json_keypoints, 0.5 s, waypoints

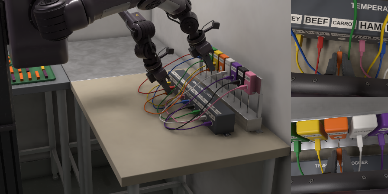R 698 2 165, 47 -1 -88, -2 -100 0, 11. L 566 106 43, 47 0 -88, -1 -100 0, 11. Base. Camera -131 -1575 812, 31 86 -40, 94 -34 0
{"right": {"points": [641.9, 3.1, 271.3, 698.6, 17.2, 165.3, 698.1, -13.7, 165.5]}, "left": {"points": [509.2, 106.0, 149.0, 565.4, 90.1, 43.0, 565.7, 121.0, 43.1]}, "base": [0.0, 0.0, 0.000]}

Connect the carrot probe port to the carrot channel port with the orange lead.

{"right": {"points": [655.6, 4.1, 271.5, 712.4, 12.5, 165.7, 712.1, -7.5, 165.8]}, "left": {"points": [526.6, 103.5, 148.9, 583.0, 92.8, 43.0, 583.2, 112.8, 43.0]}, "base": [-0.1, 0.0, 0.000]}
